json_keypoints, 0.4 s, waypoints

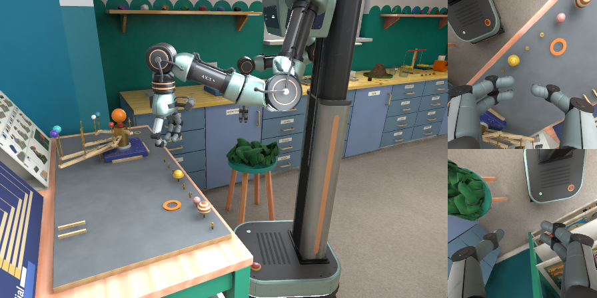R 174 -254 46, 0 -3 -100, 13 99 -3, 60, tips 0 -39 146, 12 38 146, -12 38 146. L 457 324 146, 0 0 -100, 37 93 0, 24, tips 0 21 129, 12 -20 131, -12 -20 130. Base. Camera 344 1145 477, -5 -92 -39, -100 5 1
{"right": {"points": [173.9, -250.3, 166.3, 169.2, -293.8, 47.7, 179.2, -215.0, 45.1], "thumb": [0.0, -38.9, 145.5], "index": [11.5, 37.7, 146.4], "middle": [-11.5, 37.7, 146.4]}, "left": {"points": [456.1, 324.3, 265.9, 464.7, 344.6, 146.0, 448.7, 304.0, 145.9], "thumb": [0.0, 21.0, 129.1], "index": [11.5, -19.5, 130.5], "middle": [-11.5, -19.9, 130.4]}, "base": [0.0, 0.0, 0.000]}

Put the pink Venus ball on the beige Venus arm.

{"right": {"points": [173.6, -250.0, 166.4, 168.9, -293.7, 47.9, 179.1, -214.6, 45.2], "thumb": [0.0, -38.7, 145.6], "index": [11.5, 38.3, 146.5], "middle": [-11.5, 38.3, 146.5]}, "left": {"points": [375.3, 449.2, 196.3, 383.5, 469.2, 76.3, 367.6, 428.9, 76.3], "thumb": [0.0, 21.2, 129.1], "index": [11.5, -19.3, 130.5], "middle": [-11.5, -20.0, 130.4]}, "base": [0.2, 0.0, 0.000]}
